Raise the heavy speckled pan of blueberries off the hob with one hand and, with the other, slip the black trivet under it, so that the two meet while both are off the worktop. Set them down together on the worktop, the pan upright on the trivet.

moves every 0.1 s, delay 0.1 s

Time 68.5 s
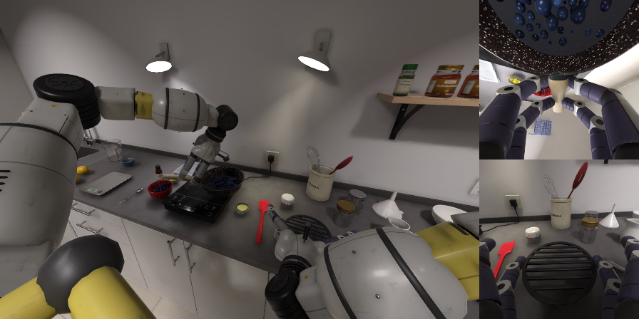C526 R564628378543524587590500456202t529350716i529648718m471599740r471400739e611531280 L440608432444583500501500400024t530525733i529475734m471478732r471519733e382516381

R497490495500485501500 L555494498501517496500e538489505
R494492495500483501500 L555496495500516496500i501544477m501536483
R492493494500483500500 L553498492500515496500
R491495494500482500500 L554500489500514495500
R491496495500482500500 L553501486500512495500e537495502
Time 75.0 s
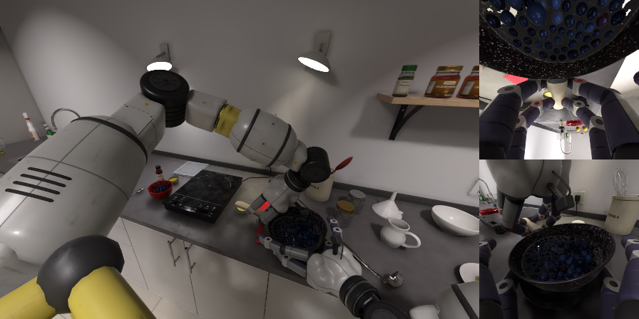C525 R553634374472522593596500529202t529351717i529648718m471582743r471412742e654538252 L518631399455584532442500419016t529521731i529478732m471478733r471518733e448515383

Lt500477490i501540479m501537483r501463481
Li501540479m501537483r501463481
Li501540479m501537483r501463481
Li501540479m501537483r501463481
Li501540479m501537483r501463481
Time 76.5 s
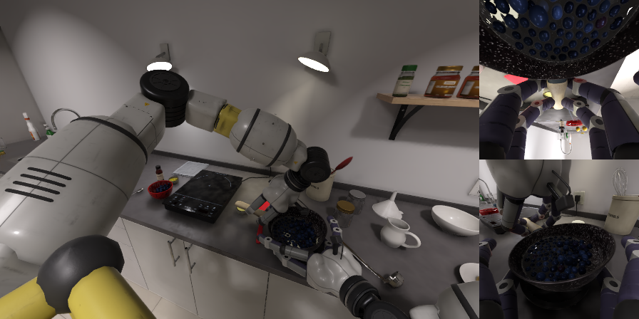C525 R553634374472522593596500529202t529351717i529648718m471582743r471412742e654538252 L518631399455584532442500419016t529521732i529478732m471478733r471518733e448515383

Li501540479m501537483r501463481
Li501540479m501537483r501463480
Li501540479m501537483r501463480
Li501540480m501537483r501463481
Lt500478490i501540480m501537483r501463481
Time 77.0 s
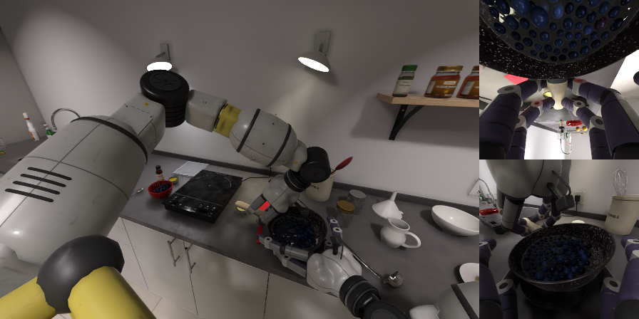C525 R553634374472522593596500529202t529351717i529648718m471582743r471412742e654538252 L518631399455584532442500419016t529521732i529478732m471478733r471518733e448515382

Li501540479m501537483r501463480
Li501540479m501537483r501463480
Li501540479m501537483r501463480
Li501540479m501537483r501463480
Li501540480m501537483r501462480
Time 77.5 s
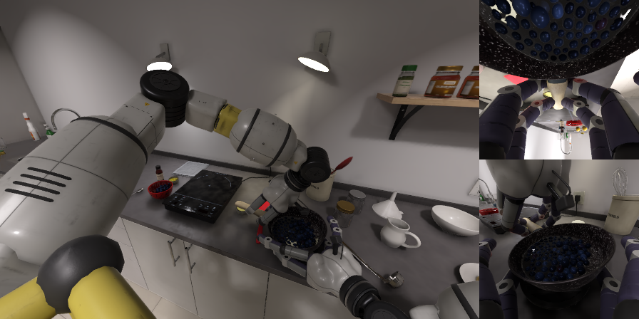C525 R553634374472522593596500529202t529351717i529648718m471582743r471412742e654538252 L518631399455584532442500419016t529521732i529478732m471478733r471518733e448514382

Li501539480m501537483r501462480
Li501539480m501537483r501462480
Li501540480m501537483r501462480
Li501540480m501537483r501462480
Li501539480m501537483r501462480
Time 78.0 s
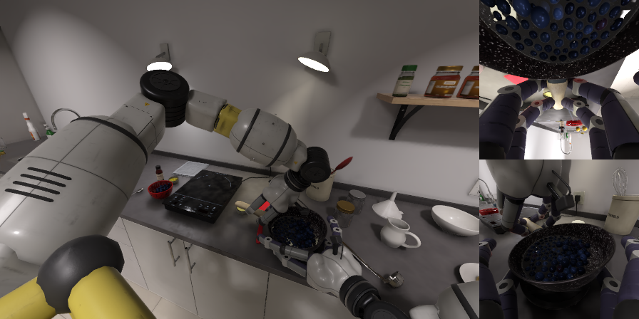C525 R553634374472522593596500529202t529351717i529648718m471582743r471412742e654538252 L518631399455584532442500419016t529521732i529478732m471478733r471518733e448514382

hold
hold
hold
hold
hold
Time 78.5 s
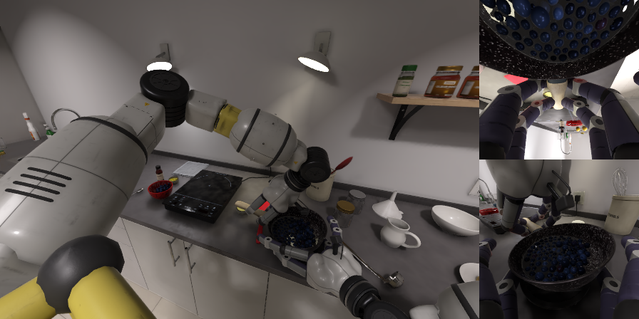C525 R553634374472522593596500529202t529351717i529648718m471582743r471412742e654538252 L518631399455584532442500419016t529521732i529478732m471478733r471518733e448514382

hold
hold
hold
hold
Li501539480m501537483r501462480
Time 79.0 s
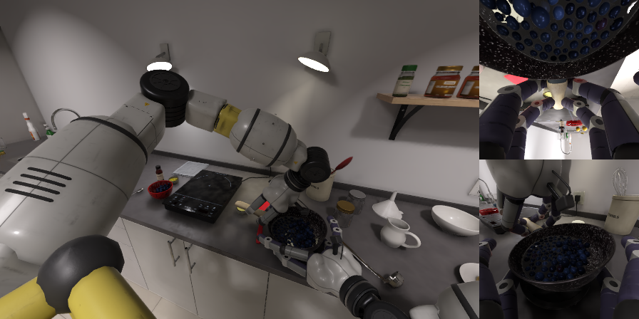C525 R553634374472522593596500529202t529351717i529648718m471582743r471412742e654538252 L518631399455584532442500419016t529521732i529478732m471478733r471518733e448514382

Li501539480m501537483r501462480
Li501539480m501538483r501462480
R500511499 Li501539480m501538483r501462480
R500507499 L500497500i501539480m501538482r501462479
R500503499 L500495500
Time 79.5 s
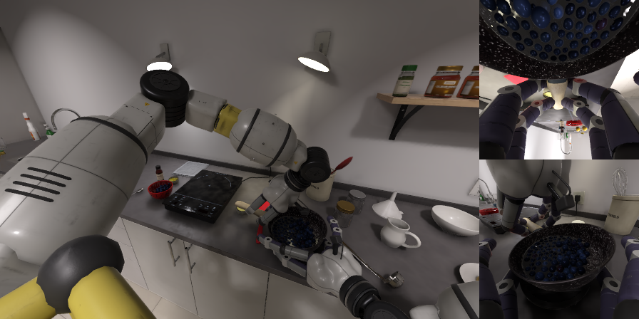C525 R553634374472522593596500529202t529351717i529648718m471582743r471412742e654538252 L518631399455584532442500419016t529521732i529478732m471478733r471518733e448514382

R501499500 L500492499
R501496500 L500490499
Rm500493500r500511501
Rm500496500r500512501
Rr500513501
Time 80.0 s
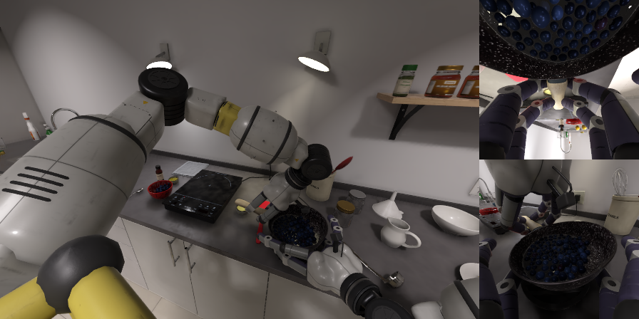C525 R553633373472524593596500529202t529352717i529648718m471574743r471416742e653535252 L518628399455583532442500419016t529521732i529478732m471478733r471518733e447513382

Rr500514501
Rr500514501
Rr500515501
R501501500r500515501
Rt500501501m500508497r500491500
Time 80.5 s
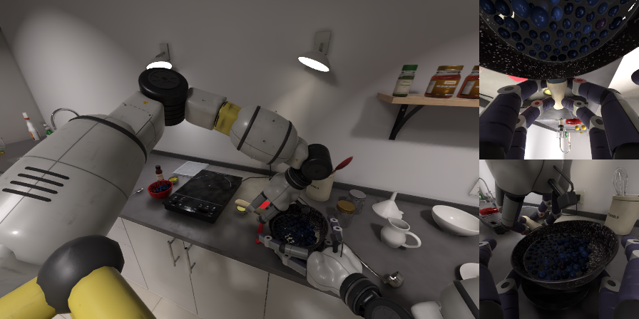C526 R552633373472524593596500529202t529352717i529648718m471572743r471420743e653535252 L518628399455584532442500418016t530520732i529478732m471478733r471518733e447513382

Rm500519498r500496501
Rt500500501m500519498
R500500500t500499500m500518497r500499501
Rt500498499m500518496 Lt499479491i501538481m501538483r501461479
Rt500497498m500518495r500500501 Li501538481m501538483r501461479
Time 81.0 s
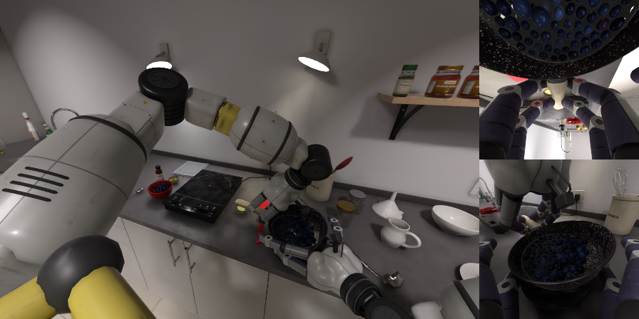C526 R553633373472524593596500529202t529351718i529648718m471594740r471413744e653535252 L518628399455583532441500419016t530520732i529479732m471478733r471518733e447513382

Rt500497497m500515496r500499501 Li501538481m501538483r501461479
Rt500498498m500511497r500498501 Li501538480m501537482r501461478
Rt500500499m500508498r500496500
Rt500502501m500506499r500492499
Rt500502501r500488497 Li501538481m501537483r501461479
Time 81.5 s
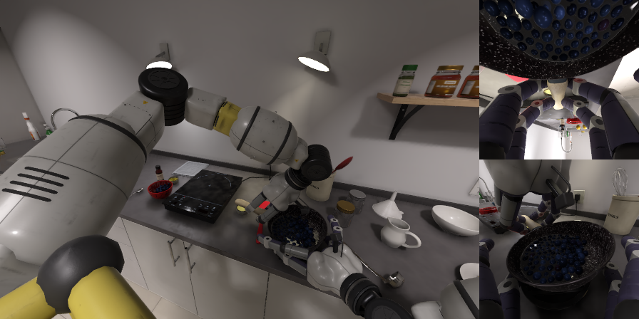C526 R553633373472524593596500529202t529349715i529648718m471614735r471408744e653535252 L518628399455583533441500419016t529521732i529479732m471478733r471518733e447513382

Rr500485496
Rr500485495 Li501537481m501536483r501461478
Rr500485495
Rr500491496
Rr500493496
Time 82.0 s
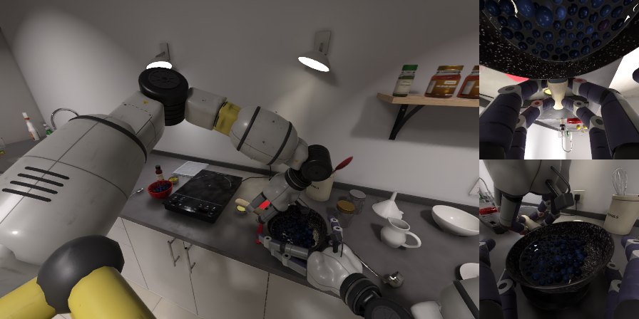C526 R553633373472524593596500529202t529350716i529648718m471617735r471387738e653535252 L518628399455583533441500419016t529521732i529479732m471478733r471518733e448513382

Rr500494496
Rr500497498
Rr500500499
hold
hold
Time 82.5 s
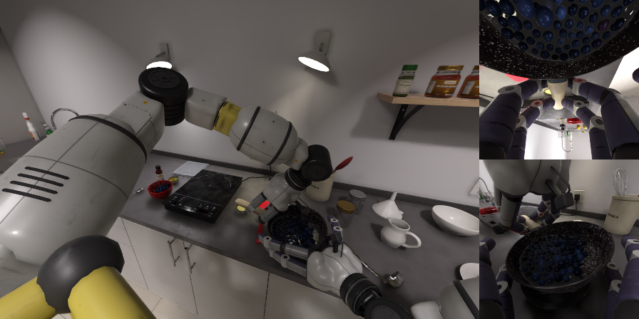C526 R553633373472524593596500529202t529350716i529648718m471617735r471383735e653535252 L518628399455583533441500419016t529521732i529479732m471478733r471518733e448513381

hold
hold
hold
hold
hold
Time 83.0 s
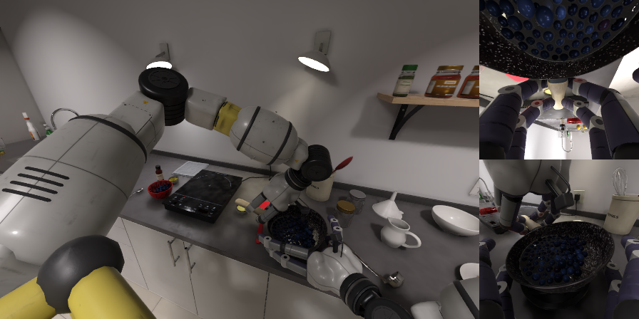C526 R553633373472524593596500529202t529350716i529648718m471617735r471383735e653535252 L518628399455583533441500419016t529521732i529479732m471478733r471518733e448513381

hold
hold
hold
hold
hold
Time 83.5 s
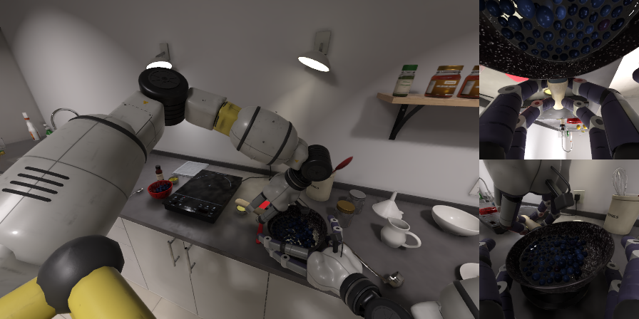C526 R553633373472524593596500529202t529350716i529648718m471617735r471383735e653535252 L518628399455583533441500419016t529521732i529479732m471478733r471518733e448513381

hold
Li501536482m501536483r501460478
hold
hold
hold
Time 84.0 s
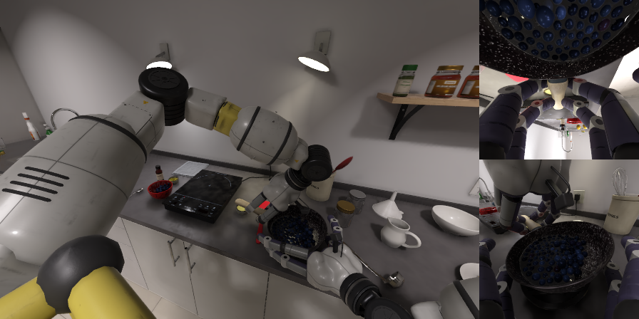C526 R553633373472524593596500529202t529350716i529648718m471617735r471383735e653535252 L518628399455583533441500419016t529521732i529479732m471478733r471518733e448513381

hold
hold
hold
hold
hold
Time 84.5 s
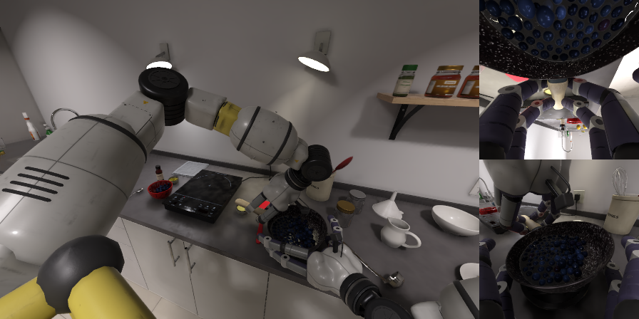C526 R553633373472524593596500529202t529350716i529648718m471617735r471383735e653535252 L518628399455583533441500419016t529521732i529479732m471478733r471518733e448513381

hold
hold
hold
hold
hold
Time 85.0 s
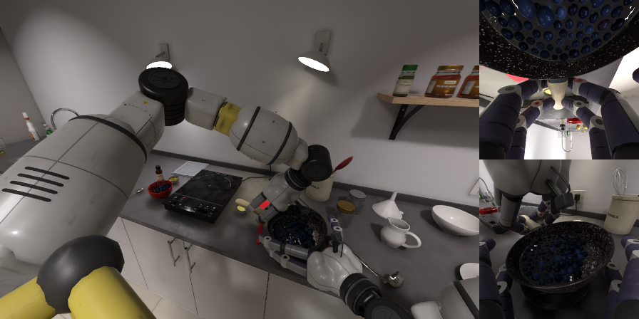C526 R553633373472524593596500529202t529350716i529648718m471617735r471383735e653535252 L518628399455583533441500419016t529521732i529479732m471478733r471518733e448513382

hold
hold
hold
hold
hold
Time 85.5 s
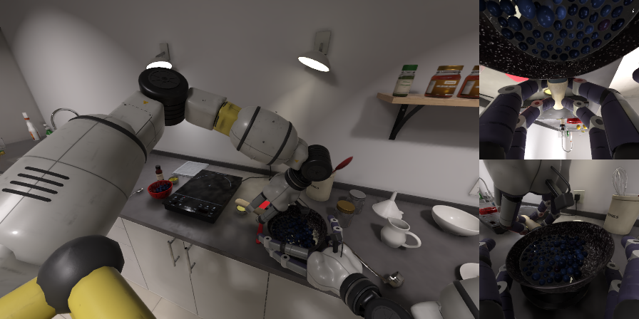C526 R553633373472524593596500529202t529350716i529648718m471617735r471383735e653535252 L518628399455583533441500419016t529521732i529479732m471478733r471518733e448513382

hold
hold
hold
hold
hold
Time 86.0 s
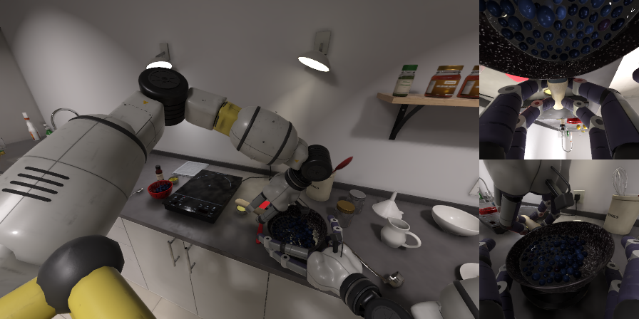C526 R553633373472524593596500529202t529350716i529648718m471617735r471383735e653535252 L518628399455583533441500419016t529521732i529479732m471478733r471518733e448513381

hold
hold
Li501536482m501536483r501459477
hold
hold
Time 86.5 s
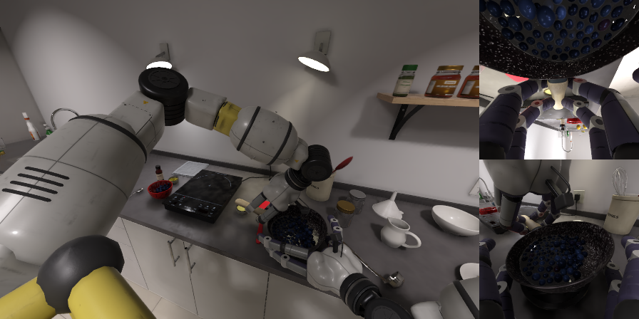C526 R553633373472524593596500529202t529350716i529648718m471617735r471383735e653535252 L518628399455583533441500419016t529521732i529479732m471478733r471518733e448513381

hold
hold
hold
hold
hold
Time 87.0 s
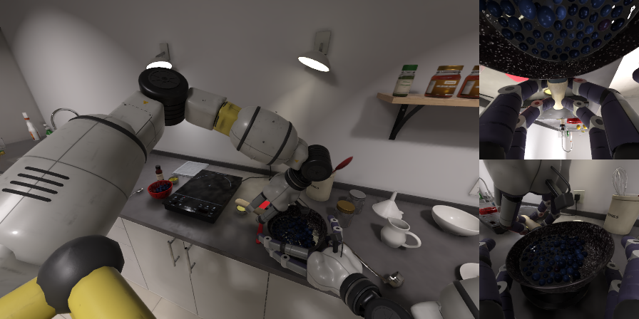C526 R553633373472524593596500529202t529350716i529648718m471617735r471383735e653535252 L518628399455583533441500419016t529521732i529479732m471478733r471518733e448513381

hold
hold
hold
hold
hold
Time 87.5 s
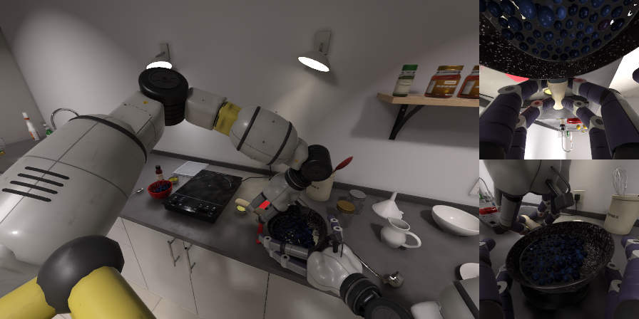C526 R553633373472524593596500529202t529350716i529648718m471617735r471383735e653535252 L518628399455583533441500419016t529521732i529479732m471478733r471518733e448513382

hold
Lt500477490i501535483r501459477
hold
hold
hold
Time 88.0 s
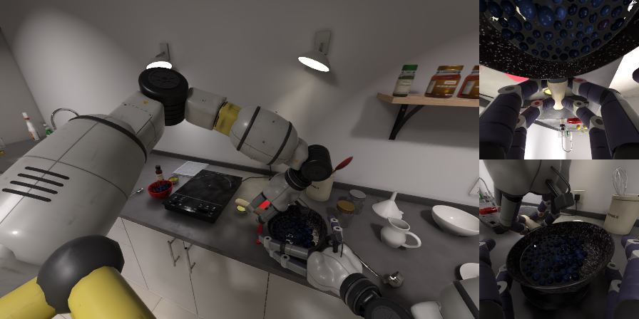C526 R553633373472524593596500529202t529350716i529648718m471617735r471383735e653535252 L518628399455583533441500419016t530521732i529479732m471478733r471518733e448513382

hold
hold
hold
hold
hold
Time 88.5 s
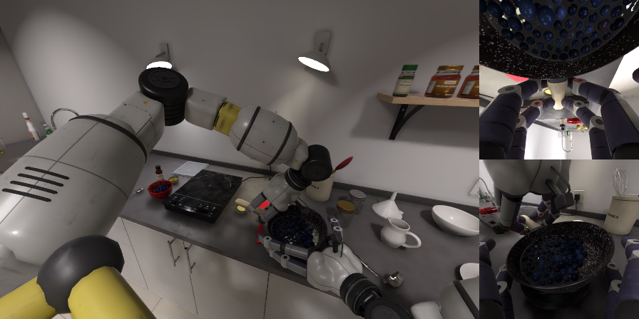C526 R553633373472524593596500529202t529350716i529648718m471617735r471383735e653535252 L518628399455583533441500419016t530521732i529479732m471478733r471518733e448513381

hold
hold
hold
hold
hold
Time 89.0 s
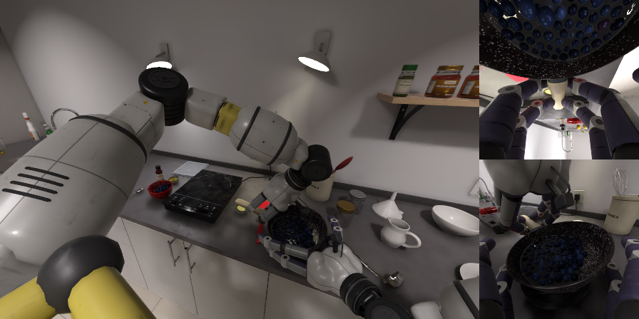C526 R553633373472524593596500529202t529350716i529648718m471617735r471383735e653535252 L518628399455583533441500419016t530521732i529479732m471478733r471518733e448513382

hold
R499500499 L501496499498500498500
R498500499 L501495499
R498501499 L502493499498500499500
R497502499 L501492499498500500500
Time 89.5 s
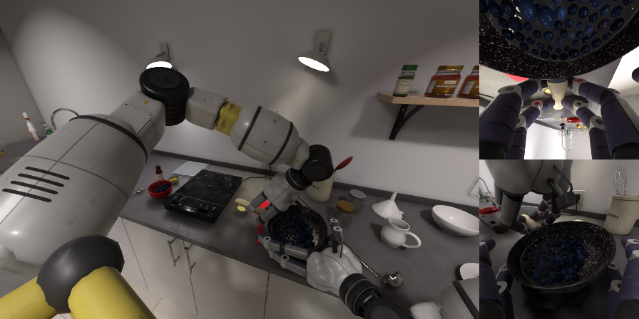C526 R552633373472524593596500529202t529350716i529648718m471617735r471383735e653535252 L518628399454583533441499419016t530521732i529479732m471478733r471518733e448513381

R498504499 L502491498498500502500
R498504499 L502491498498500502500
R499504499 L503490498498500502500i501536483m501536483r501459476
R499504499 L502489498497500502500
R499504499 L502490498497500503500
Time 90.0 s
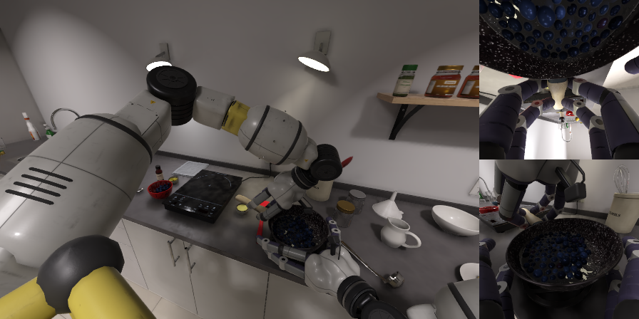C526 R551635373472524593596500528202t529350716i529648718m471617735r471383735e653537253 L519624398448579533441494419016t530521732i529479733m471478733r471518733e454512379

R499504499 L502490498498500503500
R500504500 L502492498498500502500
R500504500 L502492498498500501500
R500504500 L501493499
R500503499 L501495499498501499500
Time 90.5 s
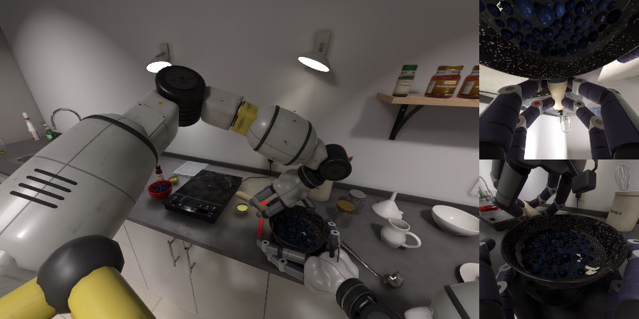C526 R551637373472524593596500529202t529350716i529648718m471617735r471383735e653539254 L519620397441574532442488419016t530521733i529479733m471478733r471518733e460513377

hold
hold
hold
hold
hold
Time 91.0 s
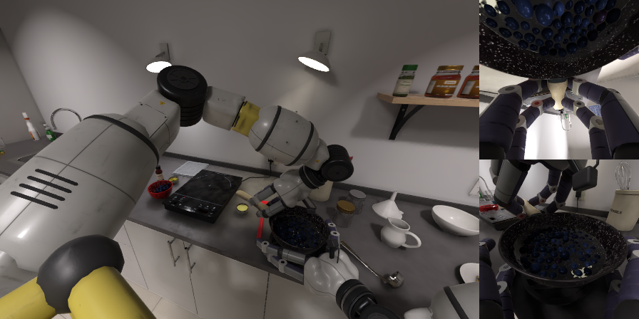C526 R551638372472524593596500529202t529350716i529648718m471617735r471383735e653539254 L519620397440573532442488420016t530521733i529479733m471478733r471518733e461512377

hold
R500500500
hold
hold
hold
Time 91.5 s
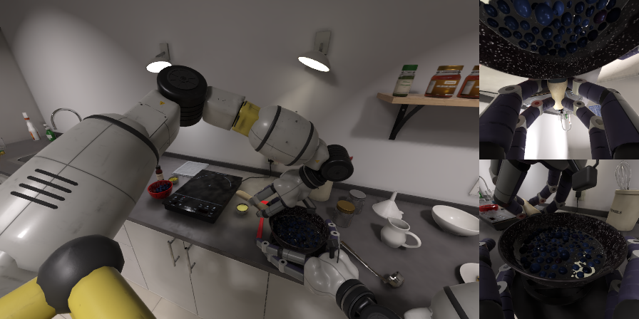C526 R551638373472524593596500529202t529350716i529648718m471617735r471383735e653539254 L519620397440573532442488420016t530521733i529479733m471478733r471518733e461512377

hold
Li501536483m501536484r501458476
Li501536483m501536484r501458476
Li501536483m501536484r501458476
Li501536483m501536484r501458476
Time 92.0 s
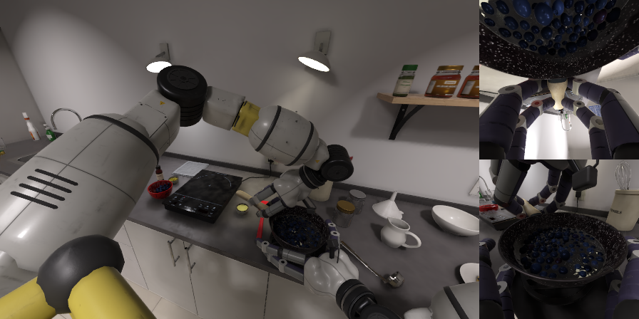C526 R551638373472524593596500529202t529350716i529648718m471617735r471383735e653539254 L519620397440573532442488420016t530521733i529479733m471478733r471518733e461512377

Li501536482m501536483r501458475
Li501536482m501536483r501458475
Li501536483m501536484r501458476
Li501536483m501536484r501458476
Li501536483m501536484r501458476
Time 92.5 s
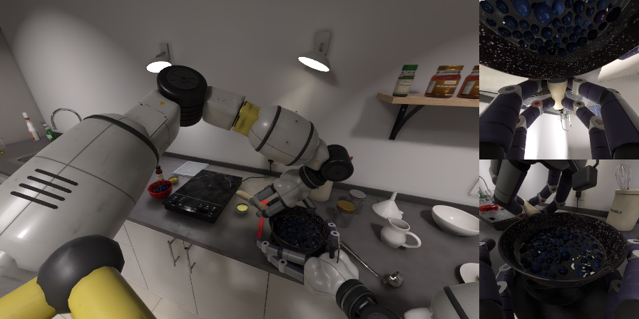C526 R551638373472524593596500529202t529350716i529648718m471617735r471383735e653539254 L519620397440573532442488420016t530521732i529479733m471478733r471518733e461512377

Li501536482m501536483r501458475
Li501536482m501536483r501458475
Li501536483m501536484r501458476
Li501536483m501536484r501458476
Li501536483m501536484r501458476
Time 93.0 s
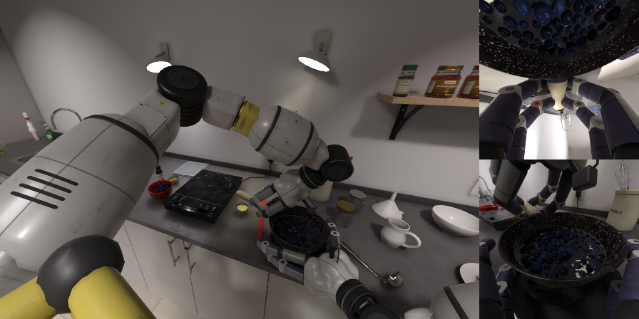C526 R551638373472524593596500529202t529350716i529648718m471617735r471383735e653539254 L519620397440573532442488420016t530521732i529479733m471478733r471518733e461512377

Li501536482m501536483r501458475
Li501536482m501536483r501458475
Li501536483m501536484r501458476
Li501536483m501536484r501458476
Li501536483m501536484r501458476
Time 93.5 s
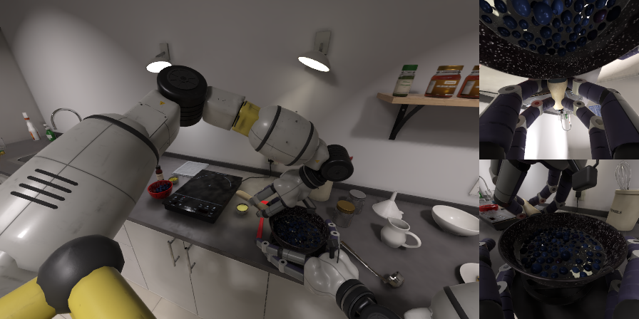C526 R551638373472524593596500529202t529350716i529648718m471617735r471383735e653539254 L519620397440573532442488420016t530521732i529479733m471478733r471518733e461512377

Li501536482m501536483r501458475
Li501536482m501536483r501458475
Li501536483m501536484r501458476
Li501536483m502536484r501458476
Li502536483m502536484r501458476
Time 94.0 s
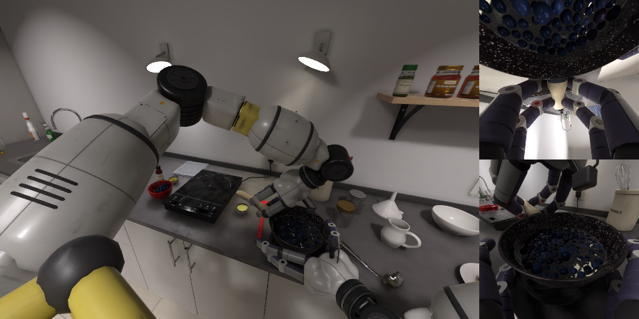C526 R551638373472524593596500529202t529350716i529648718m471617735r471383735e653539254 L519620397440573532442488420016t530521732i529479733m471478733r471518733e461512377

Li502536482m502536483r501458475
Li502536482m502536483r501458475
Lt499478490i502536483m502536484r501458476
Li502536483m502536484r501458476
Li502536483m502536484r502458476
